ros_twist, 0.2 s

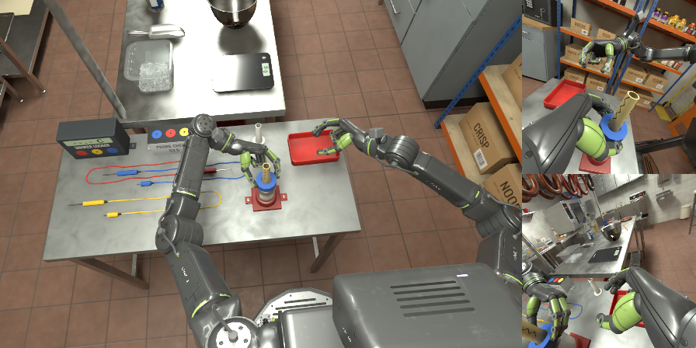R 544 -35 185, 1 83 -56, 100 -1 1, 45, tips 15 17 124, 24 77 126, 6 77 125, -10 40 66, -22 39 59. L 468 127 139, -76 -29 -58, -36 93 1, 50, tips 15 -14 124, 24 -79 125, 7 -79 125, -9 -40 61, -21 -39 55. Base. Camera 66 168 995, 44 -3 -90, -10 -99 -1

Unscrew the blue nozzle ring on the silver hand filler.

right_twist: {linear: {x: -0.002, y: 0.004, z: 0.001}, angular: {x: 0.00, y: 0.00, z: 0.00}}
right_gripper: {position: 0.045}
right_thumb: {thumb_x: 0.000, thumb_y: 0.000, thumb_z: 0.000}
right_index: {index_x: 0.000, index_y: 0.000, index_z: 0.000}
right_middle: {middle_x: 0.000, middle_y: 0.000, middle_z: 0.000}
right_ring: {ring_x: 0.000, ring_y: 0.000, ring_z: 0.000}
right_little: {little_x: 0.000, little_y: 0.000, little_z: 0.000}
left_twist: {linear: {x: -0.005, y: 0.006, z: 0.000}, angular: {x: 0.00, y: 0.01, z: 1.53}}
left_gripper: {position: 0.035}
left_thumb: {thumb_x: 0.000, thumb_y: 0.000, thumb_z: 0.000}
left_index: {index_x: 0.000, index_y: 0.000, index_z: 0.000}
left_middle: {middle_x: 0.000, middle_y: 0.000, middle_z: 0.000}
left_ring: {ring_x: 0.000, ring_y: 0.001, ring_z: -0.007}
left_little: {little_x: -0.005, little_y: -0.005, little_z: -0.012}
cmd_vel: {linear: {x: 0.000, y: 0.000}, angular: {z: 0.00}}
